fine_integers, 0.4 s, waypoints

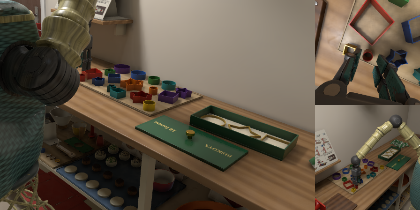R 671 160 86, -1 0 -100, -9 -100 0, 39. Base. Camera -545 -835 533, 84 40 -37, 46 -88 9
67068,16028,8623,-31339,1373,94,3894,0,0,0

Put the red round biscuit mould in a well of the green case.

67178,15905,3744,-31353,1379,-35,3893,22,0,1
